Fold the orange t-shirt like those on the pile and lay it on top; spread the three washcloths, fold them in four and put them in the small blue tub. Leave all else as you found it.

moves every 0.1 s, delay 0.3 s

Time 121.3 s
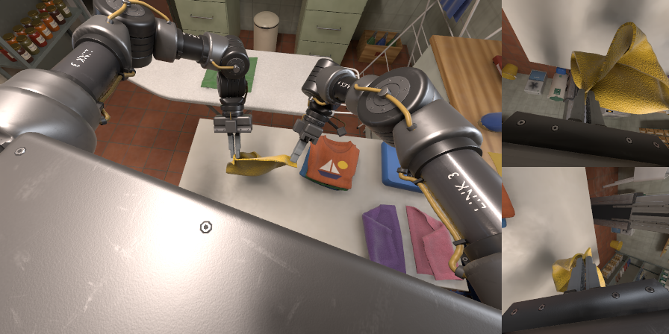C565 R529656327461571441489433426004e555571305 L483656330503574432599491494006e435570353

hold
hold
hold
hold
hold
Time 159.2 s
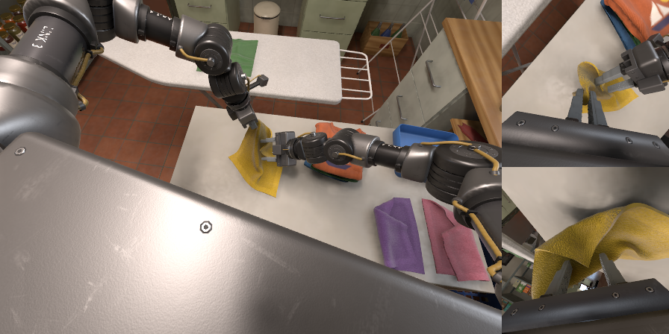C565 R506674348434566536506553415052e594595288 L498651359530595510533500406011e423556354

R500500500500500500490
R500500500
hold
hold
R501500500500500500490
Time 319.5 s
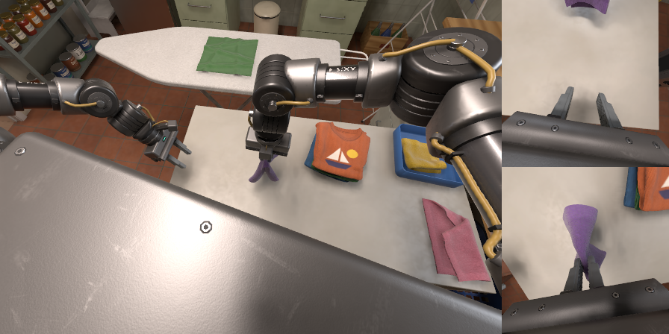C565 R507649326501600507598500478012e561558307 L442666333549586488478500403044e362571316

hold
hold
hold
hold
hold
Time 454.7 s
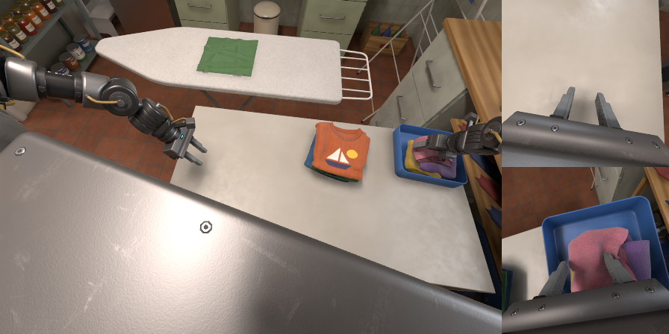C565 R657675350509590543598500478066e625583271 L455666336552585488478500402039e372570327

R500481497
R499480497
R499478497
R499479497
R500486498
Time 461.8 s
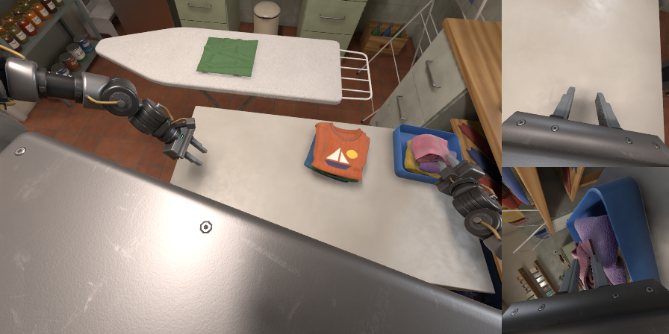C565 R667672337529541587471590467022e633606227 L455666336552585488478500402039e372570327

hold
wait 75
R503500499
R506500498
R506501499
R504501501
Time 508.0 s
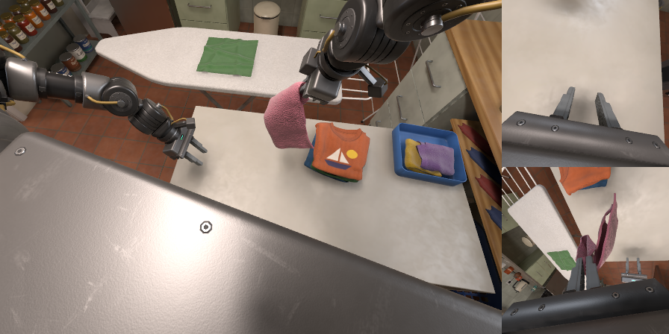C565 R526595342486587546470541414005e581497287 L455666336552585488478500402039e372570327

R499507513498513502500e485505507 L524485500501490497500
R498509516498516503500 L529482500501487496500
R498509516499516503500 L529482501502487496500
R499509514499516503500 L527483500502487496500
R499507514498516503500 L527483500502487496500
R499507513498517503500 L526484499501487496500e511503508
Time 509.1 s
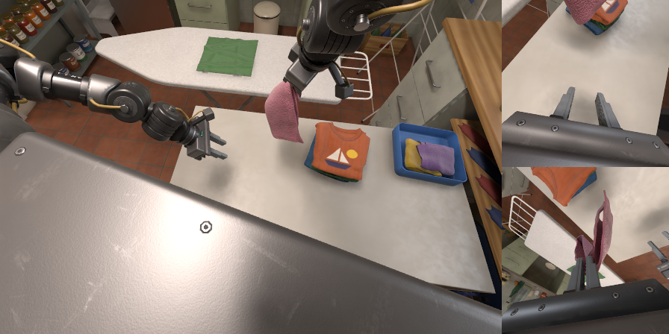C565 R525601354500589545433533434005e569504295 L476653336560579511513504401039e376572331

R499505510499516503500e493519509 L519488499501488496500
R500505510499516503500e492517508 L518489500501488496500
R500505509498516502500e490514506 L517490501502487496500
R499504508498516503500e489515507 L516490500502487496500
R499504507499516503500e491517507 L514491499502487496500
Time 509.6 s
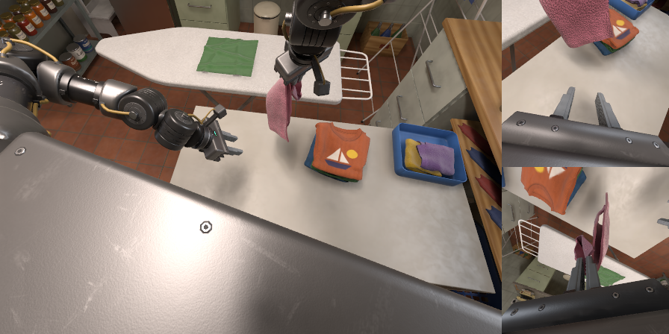C565 R524604360507591541415527455005e563511299 L487646336561575527536505407039e384577335

R499504506499516503500e489517507 L512492500502487497500
R500503506498516502500 L511493500501487497500
R500503506498516502500 L511494500501488496500
R499503504499514502500 L509495499502489497500e505540483
R499501503499512502500 L508496498502491497500e502554468
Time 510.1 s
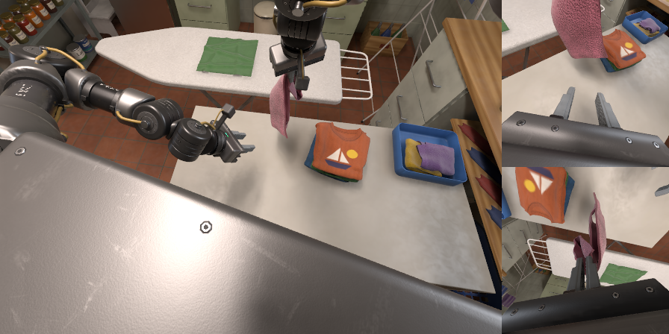C565 R524607364514593535404521481005e558520302 L494642336557570543557504418039e393583338

R499500502499511502500 L506495499501491497500e501563456
R501501502499513502500 L504496501501490497500e508566450
R500501501499514503500 L502497502502488497500e520554459
R500501502498515503500 L501497503502487497500
R500500502498515503500e488515502 L502496502502487497500e527522489
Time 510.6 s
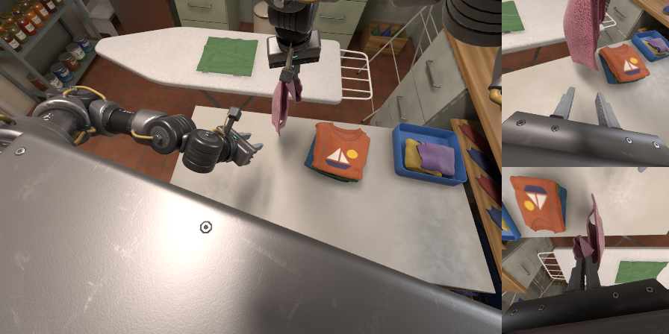C565 R524608366518594529402517504005e552524304 L499640335552566555571502430039e397605328

R501500501499510501500 L502498501502491498500
hold
R500500499500501500495 L501499500
hold
hold
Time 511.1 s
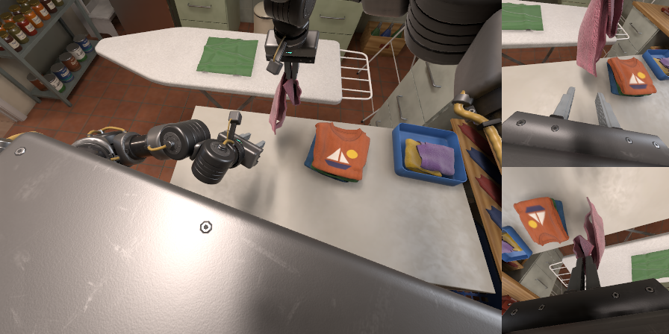C565 R524608367520596522405514527005e546530304 L499639336543562566584500445039e407622316

hold
hold
hold
hold
hold
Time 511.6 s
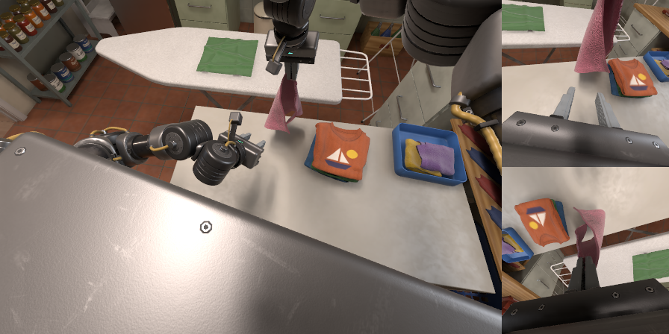C565 R524608367520596521405514528003e546530305 L500639336543562566584500446039e408622316

hold
R500499500
hold
hold
hold
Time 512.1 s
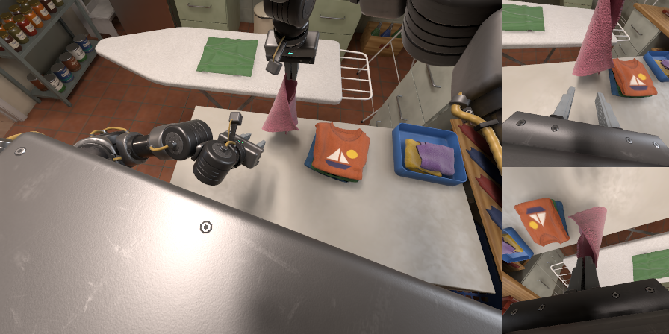C565 R524608367520596521405514528003e546530305 L500639336543562566584500446039e408622316

hold
hold
hold
hold
hold
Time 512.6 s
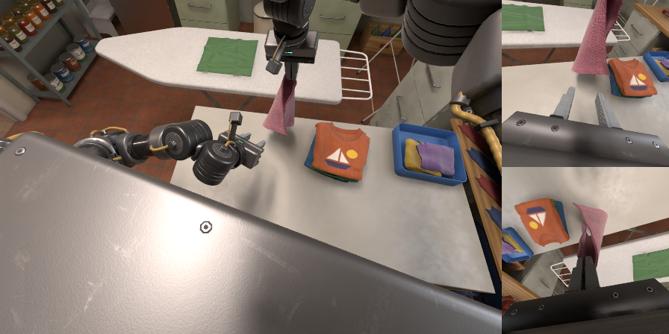C565 R524608367520596521405514528003e546530305 L500639336543562566584500446039e408622316

hold
hold
hold
hold
hold
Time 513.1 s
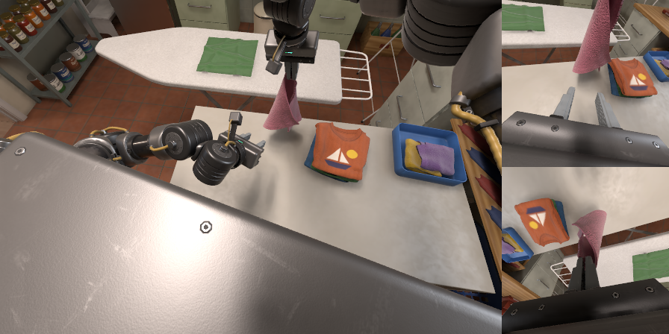C565 R524608367520596521405514528003e546530305 L500639336543562566584500446039e408622316

hold
hold
hold
hold
hold
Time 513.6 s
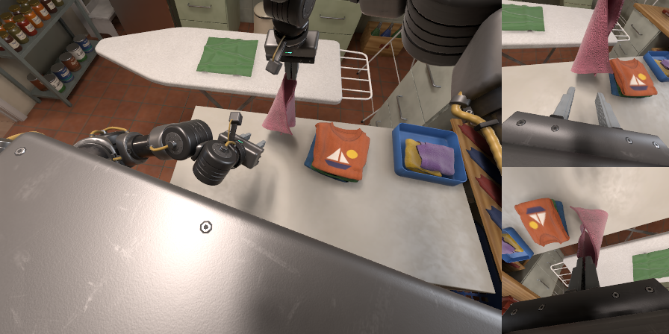C565 R524608367520596521405514528003e546530305 L500639336543562566584500446039e408622316

hold
hold
hold
hold
hold
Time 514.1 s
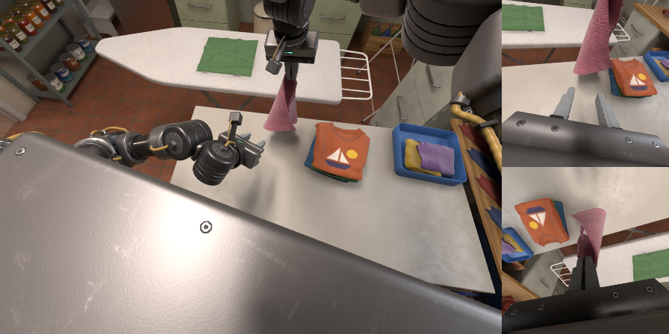C565 R524608367520596521405514528003e546530305 L500639336543562566584500446039e408622316

hold
hold
hold
hold
hold
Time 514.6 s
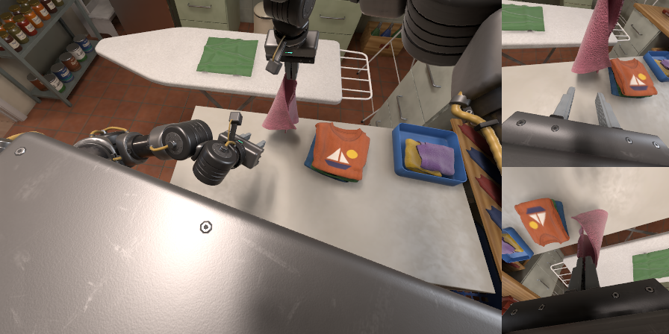C565 R524608367520596521405514528003e546530305 L500639336543562566584500446039e408622316

hold
hold
hold
hold
hold
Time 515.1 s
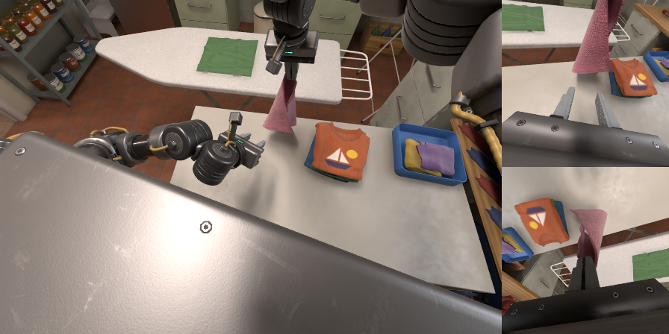C565 R524608367520596521405514528003e546530305 L500639336543562566584500446039e408622316

hold
hold
hold
hold
hold
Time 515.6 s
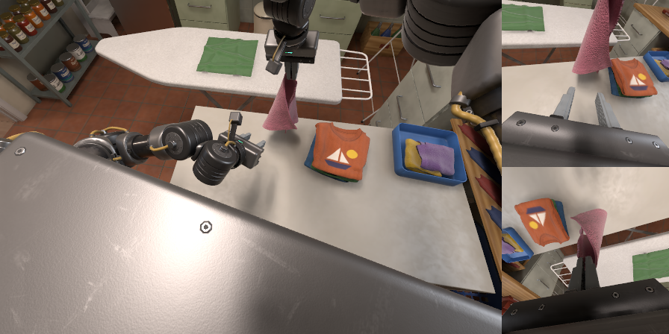C565 R524608367520596521405514528003e546530305 L500639336543562566584500446039e408622316

hold
hold
hold
hold
hold
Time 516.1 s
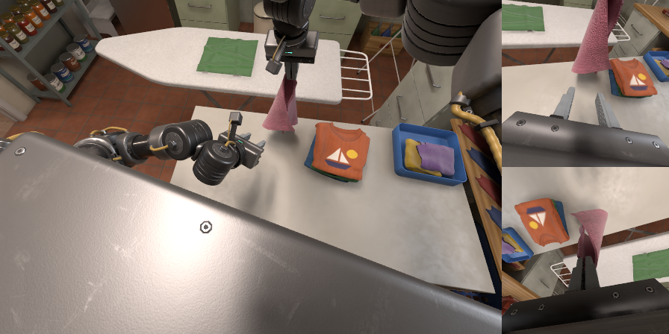C565 R524608367520596521405514528003e546530305 L500639336543562566584500446039e408622316

hold
hold
hold
hold
hold
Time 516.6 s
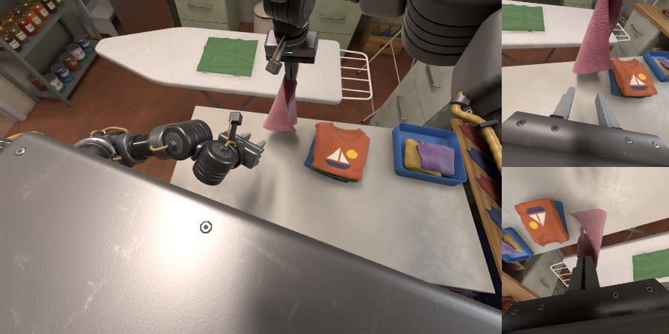C565 R524608367520596521405514528003e546530305 L500639336543562566584500446039e408622316

hold
hold
hold
hold
hold
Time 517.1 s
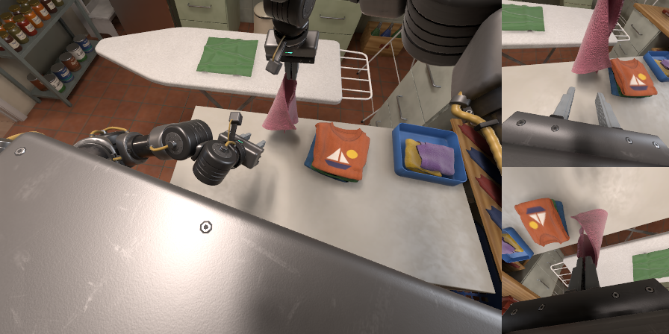C565 R524608367520596521405514528003e546530305 L500639336543562566584500446039e408622316

hold
hold
R500500500501502501500 L506500501498494497500
R500500500501505501500 L512500503496487494503
R501500499501506501500 L515500504496484493500
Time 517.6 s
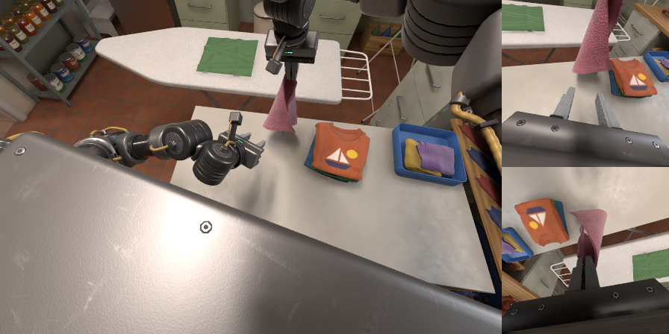C565 R524608367520596521405514528003e546530305 L500639336543562566584500446039e408622316

R501500499501506501500 L515499504496485493500
R500500500501506502500 L515499504496485493500
R500499500501506502500 L515500504496484494500
R500499500502506501500 L515500504496484494500
R500500500502506501500 L515499504496485493500
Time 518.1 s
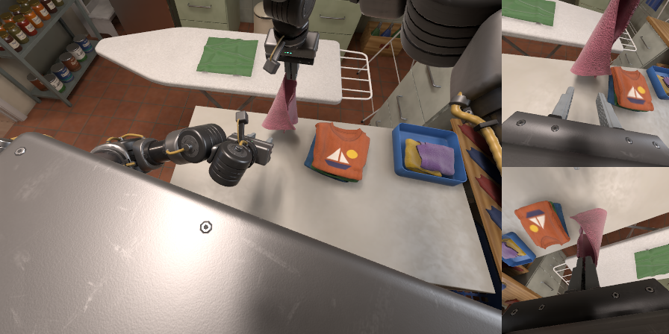C565 R524608367520596521407512535003e546530305 L505639337535562570592490463042e417627313

R500500500501506501500 L516499504496485493503
R500499500501506502500 L515500504497485494500
R499499500501506502500 L515500504496485493500
R500500499501506501500e501506501 L515499504496485493500
L515499504496484493500
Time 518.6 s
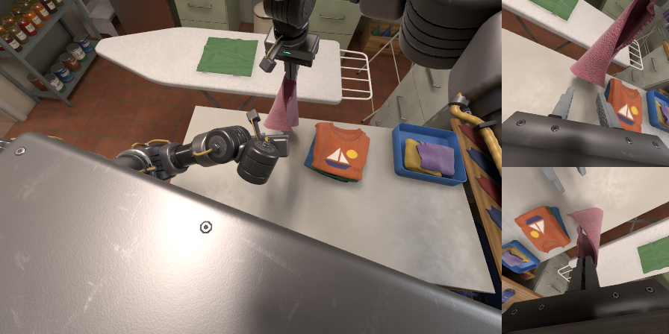C565 R524608367520596521411508545003e546531305 L513639340522564573597476491042e433631312

L515500503496485494500
L513500502497487495500e516487516
L512499502497490495500e507473536
L509499503498491495500e504460549
R500500501 L505501504498494497500e504467537
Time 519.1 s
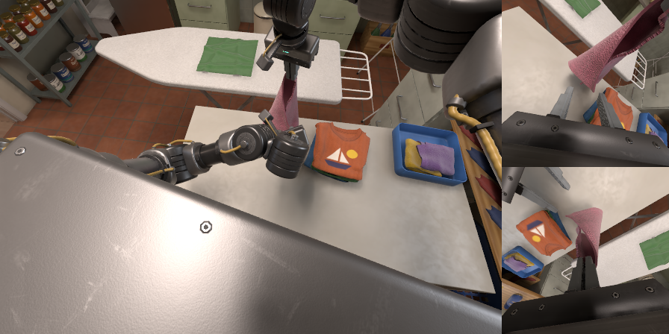C565 R524608366520596521414507551003e546533305 L521638342509568573592466520045e447630311

Le502483518
hold
hold
hold
hold
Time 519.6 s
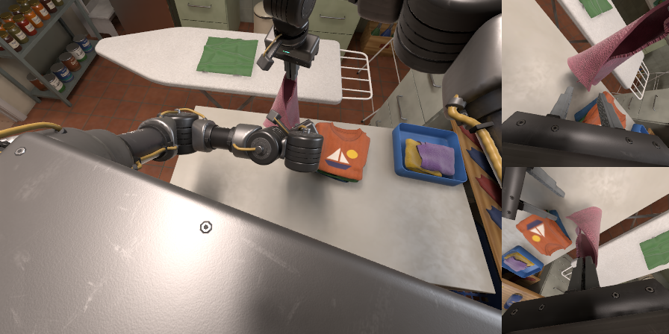C565 R524608367520596521414507551003e546532305 L524639343504570572586462533045e450616327

hold
L500500500
R500500500
hold
hold
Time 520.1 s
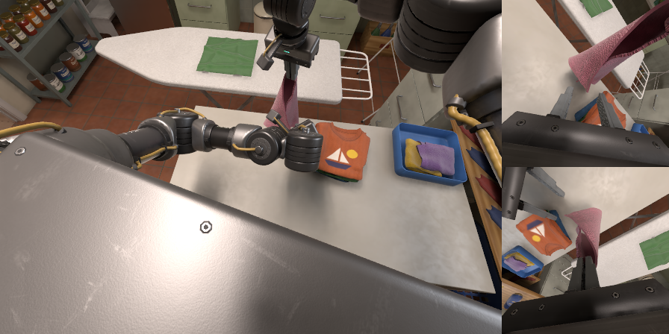C565 R524608367520596521414507551003e546532305 L525638343504570571586461533045e450617327

hold
hold
hold
hold
hold
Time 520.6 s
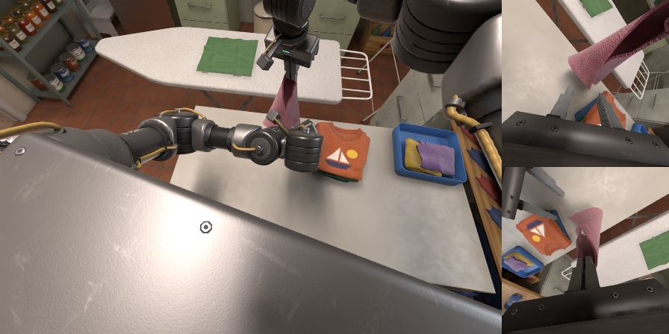C565 R524608367520596521414507551003e546533305 L524638343504570571586461533045e450617327

hold
hold
hold
hold
hold
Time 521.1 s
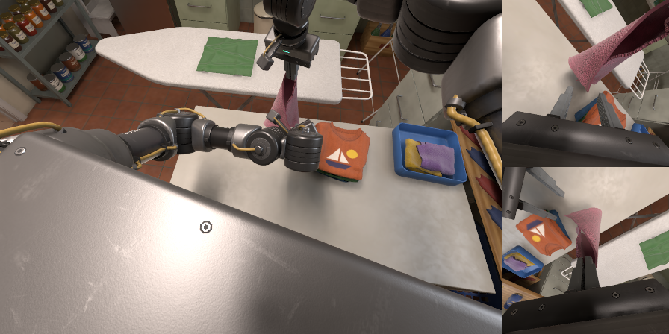C565 R524608367520596521414507551003e546533305 L524638343504570571586461533045e450617327

hold
hold
hold
hold
hold
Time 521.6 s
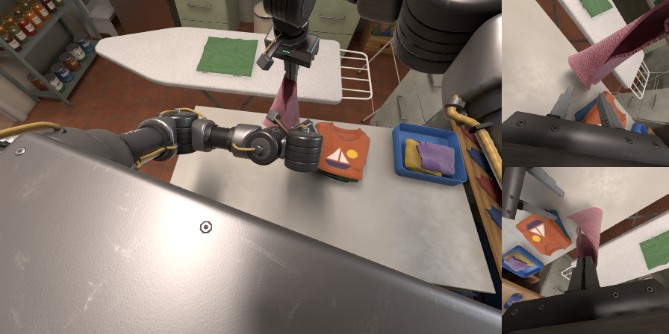C565 R524608367520596521414507551003e546533305 L524638343504570571586461533045e450617327

hold
L502512511
L504525522
L504530526500499500500
L504526524500500500497
L503520518
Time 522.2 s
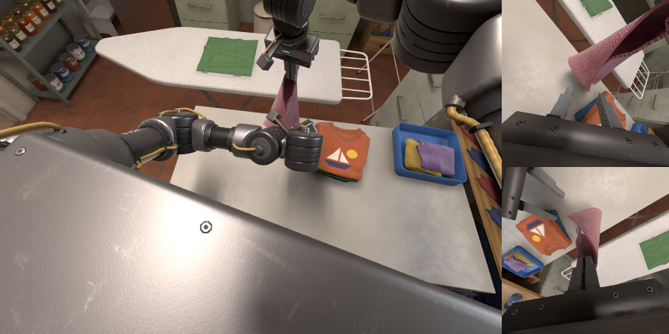C565 R524608367520596521414507551003e546533305 L525640344504570571586461533045e450617328

L502513511500500500488
L500507505
L500503501500500499491
L499501500
hold
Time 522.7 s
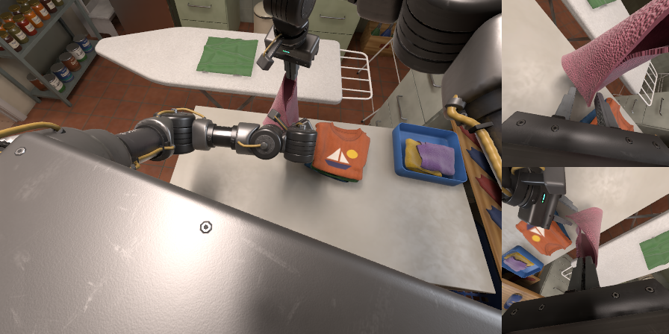C565 R524608367520596521414507551003e546533305 L527652355503570572586462534032e448617327

hold
L500500500500500500490
hold
hold
hold
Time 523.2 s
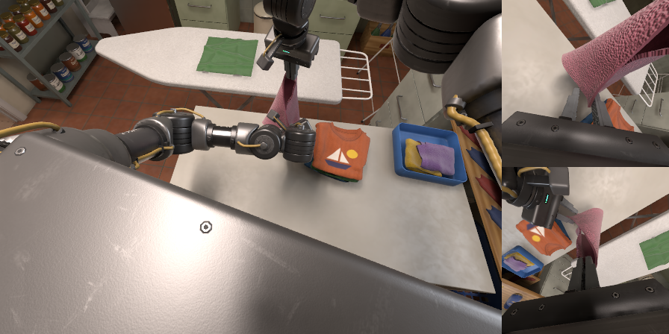C565 R524608367520596521414507551003e546533305 L526653355504570571586461534023e448617328

L500500500500500500493
L500500500500500500493
hold
hold
hold
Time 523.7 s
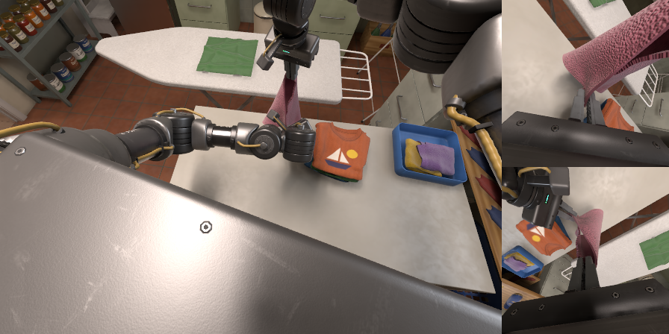C565 R524608367520596521414507551003e546533305 L526653356504570571586461534004e447617328

hold
hold
hold
hold
hold
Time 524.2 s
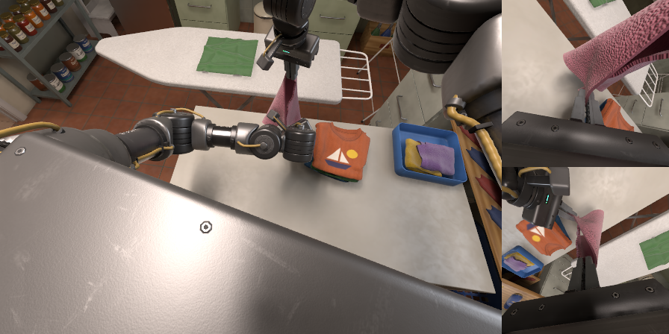C565 R524608367520596521414507551003e546533305 L526653356504570571586461534004e447617328

hold
hold
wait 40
R500500500500495500500 L497500497502507503500
R501500500500491501500e512492500 L494500494503515505500
R501500499500488501500 L492500494504518506500
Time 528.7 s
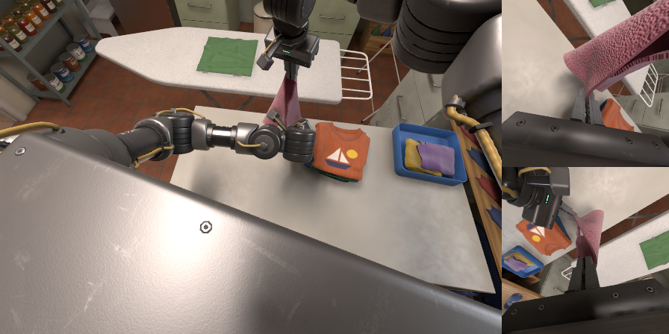C565 R524608367520596521414507551003e546533305 L526653356504570571586461534004e447617328

R501500499500488501500 L491499495504518506500
R500500499500487500500 L491499496504518506500
R501500499499488500500 L491499496504518505500
R501501499499488501500 L491499496504518505500
R501501499499488501500 L490498497504517506500
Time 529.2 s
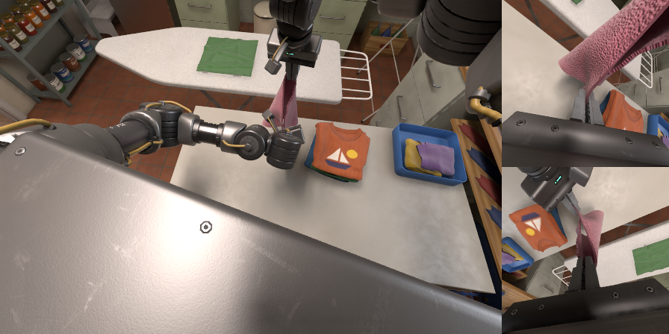C565 R524608367515596524406506533003e553530305 L522653353518566573595469505004e437613333

R501501499500487501500 L490498498504518506500
R502501498500487500500e511494499 L491498498503518506500
R502501498500487500500 L490498498503518506500
R502502498499488500500 L490498497503518506500
R501502498499488501500 L489498499504518505500
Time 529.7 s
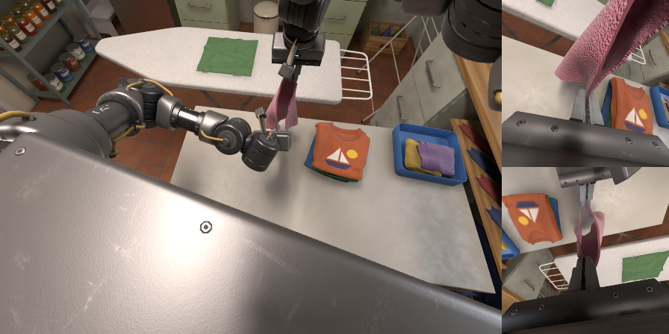C565 R525609366509596526401505514003e558529305 L518652352533563570594478475004e430603339

R501502499499487501500 L488499500504518506500
R503502499500487501500 L486499502504517507500e508449515
R503502498500488501500 L486499500503517507500e488475505
R501501497500488500500 L485498501503517506500e474489500
R499501498499487500500 L486497502504518505500e469492498
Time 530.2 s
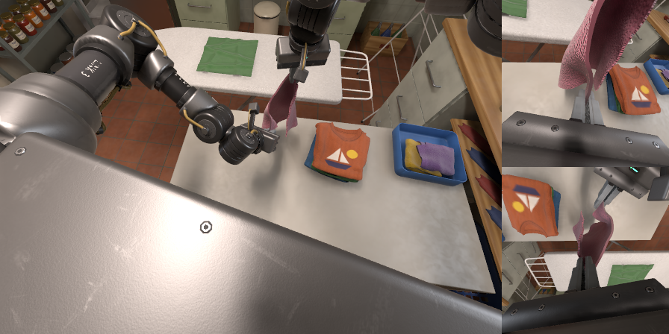C565 R525610365502596526401505489003e564527304 L512651351549563560581491443004e432571353

R500502498499487500500 L486496503502517503500e464492496
R502503498499486500500 L487496504500517503500e461491494
R504503497500485500500 L486495505499517503500e459489492
R503503497500486501500 L484494505499516502500e463488491
R503503496500486501500 L482493505499516502500e465487490
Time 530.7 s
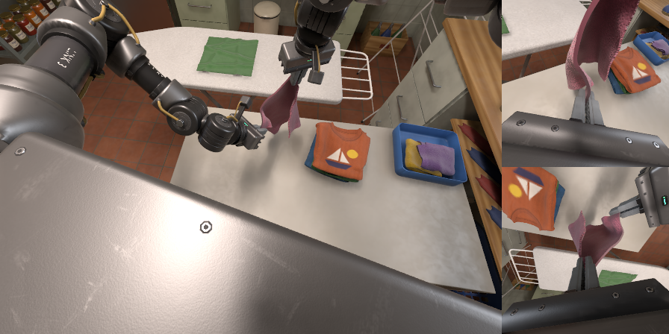C565 R526611364497597525405505470003e569527304 L506649352559565548563500422004e421566353

R502504496499486501500 L482492506499516502500e466487489
R502505496499485500500 L482492506499516502500e469490488
R503505496499485500500e509505500 L482491507499516502500e472491489
R503505496500485500500e510505499 L483491507499516503500e477491489
R503505496500486501500e508503499 L484490507499517503500e481492491
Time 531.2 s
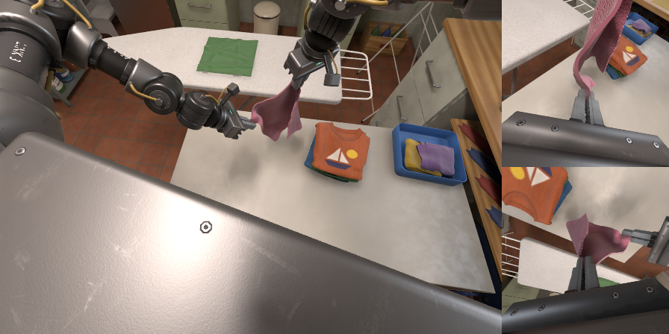C565 R527613363489597522416503446003e574527303 L497646355568568528538501407004e401561348

R503505496499486501500 L486489507499517502500e487494493
R503504496499486501500 L486489507499516503500e491494495
R502504496500486500500 L487488506499512506500e496491498
R502505497500486500500 L489488506500509509500
R501505497499486500500 L491486507501507511500
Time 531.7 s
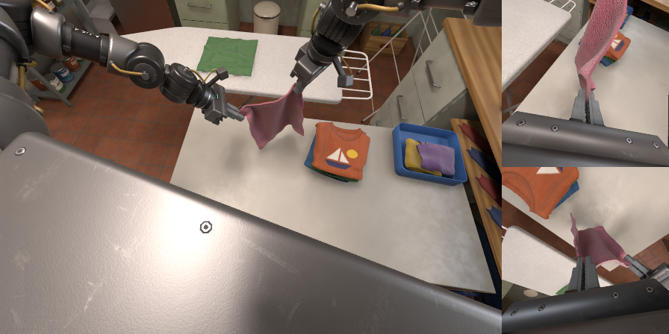C565 R529616361483597517434502425003e578529303 L488640360570572505507500400004e388556342

R502505497499487500500 L492485508501507512500
R501505496500487501500 L492484508501507513500
R501505497500487501500 L492483509501507512500
R501506497499487500500 L492482510501507512500
R501506497499487500500 L493481509501508512500
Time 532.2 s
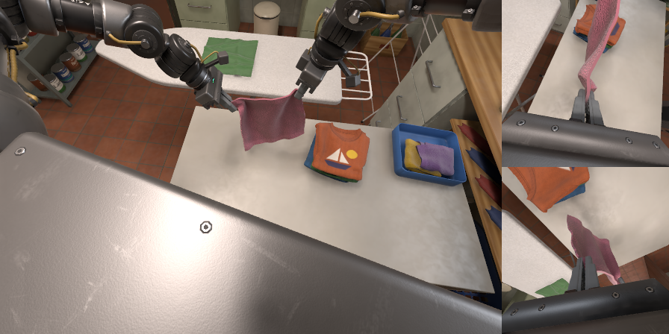C565 R530619359479597512454501411003e579530303 L483634363555583497492501400004e393546345

R501506497500487500500 L494481509501508512500
R501505497500487500500 L495481509501507511500
R501503498 L497488506501504508500
R500501499500497501500 L499495502
R500500500
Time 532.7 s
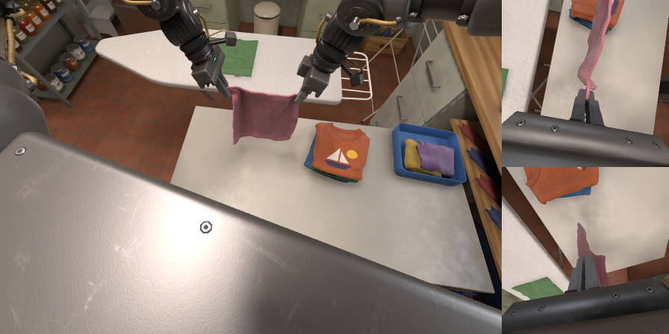C565 R530622358477597507474501404003e578531303 L479625368538592493480500402004e400536347

hold
hold
hold
hold
hold
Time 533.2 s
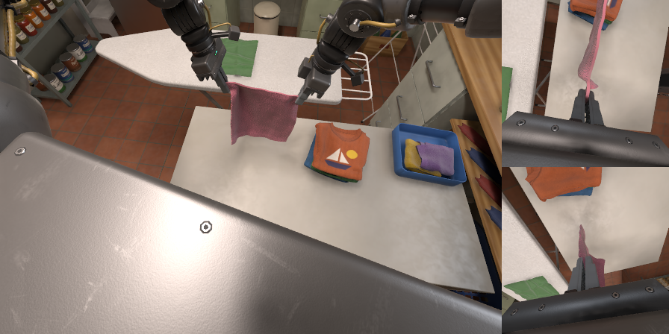C565 R530623358476597506478500402003e578531303 L479623369533594492478500402004e404532348

hold
hold
hold
hold
hold
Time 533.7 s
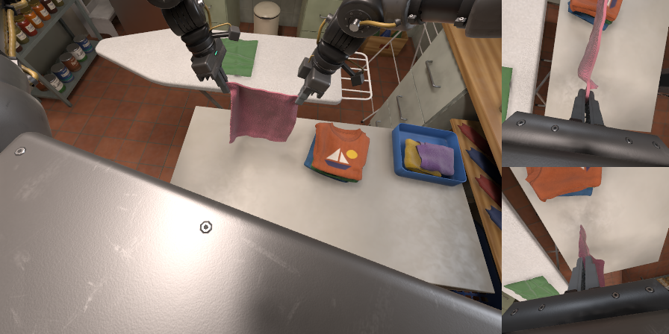C565 R530623358476597506478500402003e578531303 L479623369533594492478500402004e404532348

hold
hold
hold
hold
hold
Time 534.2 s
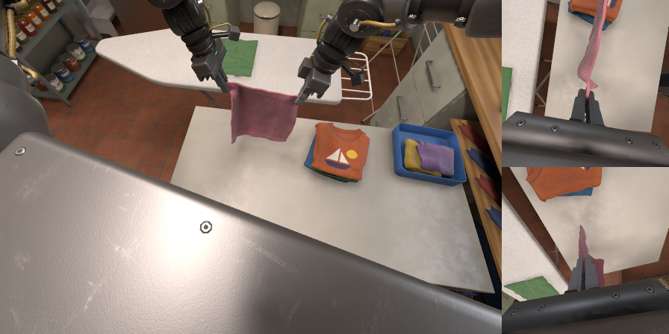C565 R530623358476597506478500402003e578531303 L479623369533594492478500402004e404532348

hold
hold
hold
hold
hold
